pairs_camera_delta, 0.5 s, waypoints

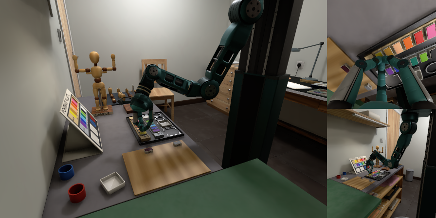R -92 84 786, 1 93 37, 60 -30 74, 0, tips 0 -6 153, 7 4 152, -7 4 153. Base. Camera 1215, -1 -93 -37

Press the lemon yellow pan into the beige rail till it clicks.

position x=+1 y=+28 z=+7 rotation rx=+0.0 ry=+0.0 rz=+0.1 thumb thumb_x=+0 thumb_y=+10 thumb_z=-5 index index_x=-11 index_y=-6 index_z=-7 middle middle_x=+13 middle_y=-7 middle_z=-7 | base forward=+0 left=+0 turn_left=+0.0
